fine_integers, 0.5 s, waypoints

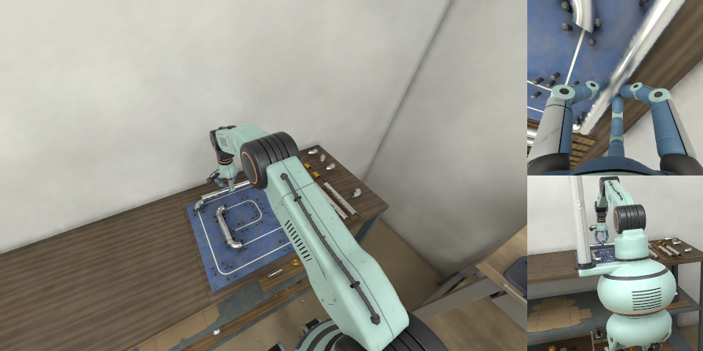R 649 37 852, 0 4 -100, 100 0 0, 20, tips 0 -24 146, 10 11 143, -10 11 142. Base. Camera 45 173 1529, 63 -32 -71, -45 -89 0
64870,3711,85203,-22036,-22022,-450,1989,0,-2444,14615,1003,1056,14277,-1021,1075,14234,0,0,0

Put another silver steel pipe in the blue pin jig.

64856,3932,83374,-22154,-22139,-104,518,0,-1166,14139,585,327,13871,-580,310,13868,-35,28,-3
